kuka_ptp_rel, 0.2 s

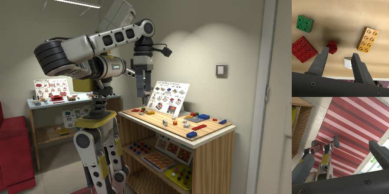R joints 107 75 -83 117 -75 108 -136, 350 -330 351, 0 0 -100, 0 -100 0, 110. L joints 85 124 -113 110 83 -63 26, 145 556 99, 0 0 -100, 62 -78 0, 46. Torso joints 481. Base. Camera 489 -930 442, -22 96 -18, 98 22 -2

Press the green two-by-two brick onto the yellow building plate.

L: PTP_REL {A1 -0.03, A2 0.01, A3 0.13, A4 -1.62, A5 0.88, A6 0.10, A7 -2.34}
SET_base({forward -0.3, left 0.1, turn_left 0.02})
